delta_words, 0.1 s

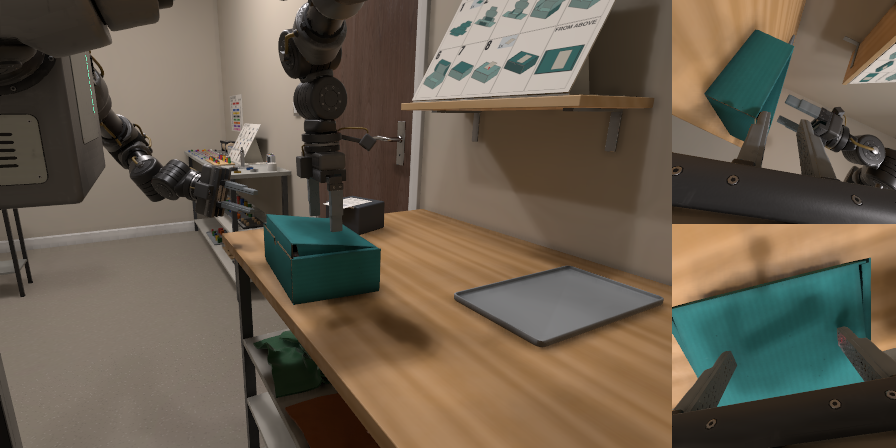R -21 180 728, 3 100 2, 35 0 -94, 110. L -188 178 865, 92 17 -36, 21 -97 10, 30. Base. Camera 297, 0 26 97, 100 0 0

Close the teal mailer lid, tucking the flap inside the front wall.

R left 31 down 6 near 12 L right 9 up 5 away 65 tipaway 1 ccw 8 tipright 1 B500500500
